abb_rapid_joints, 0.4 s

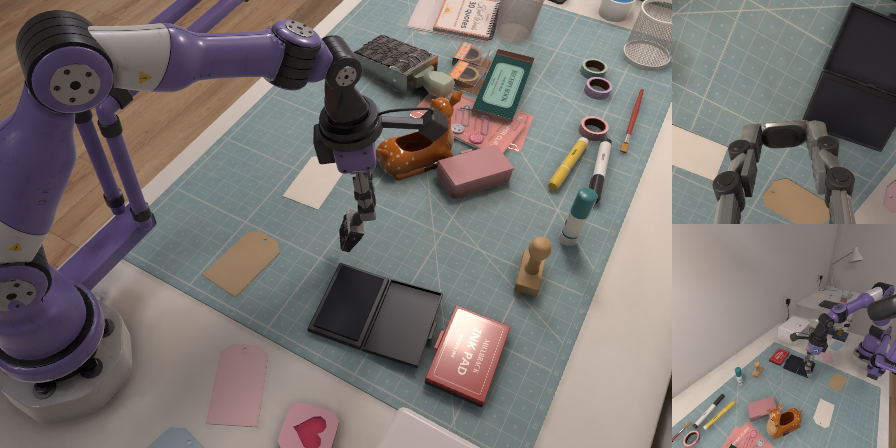R joints -58 26 88 7 56 21, 226 326 123, 15 11 -98, 52 -86 -2, 31. Camera 460 -148 715, -32 55 -77, 86 51 0
MoveAbsJ [-58.1,25.6,87.9,6.6,56.3,21.3], vmax, fine, tool0;
g_MoveTo 30.8;

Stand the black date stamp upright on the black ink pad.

MoveAbsJ [-51.8,3.8,123.9,8.9,24.3,16.9], vmax, fine, tool0;
g_MoveTo 21.8;
